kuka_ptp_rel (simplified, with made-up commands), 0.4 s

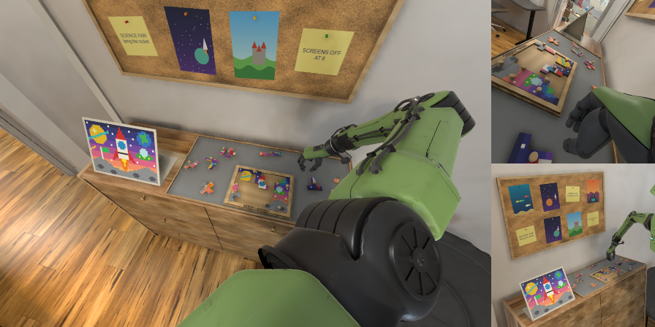R joints -60 91 70 37 69, 295 -567 63, -7 2 -100, 88 48 -5, 18, tips 14 31 124, 24 63 126, 7 63 125, -10 40 66. Torso joints 912. Base. Head -40 52. Camera 108 -49 710, 47 -39 -79, -64 -77 0

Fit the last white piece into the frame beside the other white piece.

PTP_REL {A1 -0.84, A2 -9.27, A3 -14.77, A4 20.09, A5 -9.65}
GRIP(17.4)
SET_torso({t1 -2.4})
